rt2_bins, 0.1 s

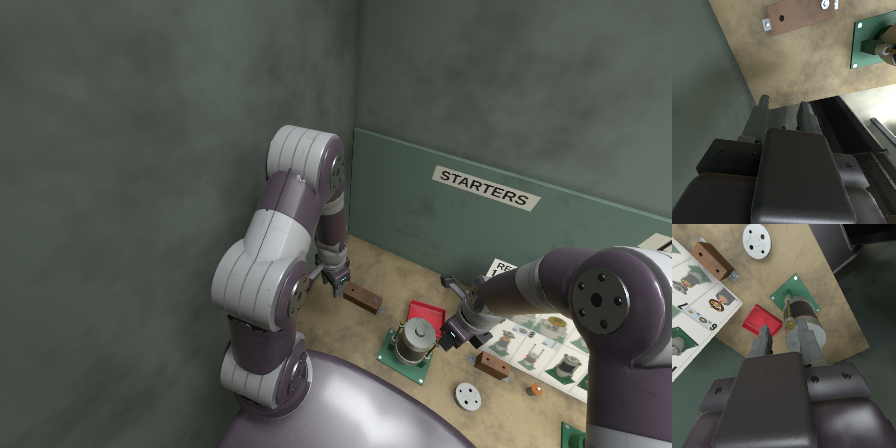R 336 -96 261, 1 1 -100, -86 50 0, 39. L 337 231 222, -1 0 -100, -43 -90 0, 42. Base. Camera 10 38 927, 57 32 -75, 48 -88 0

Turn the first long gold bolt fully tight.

0 128 123 128 128 128 141 136 128 128 128 128 128 128 142 128 128 128
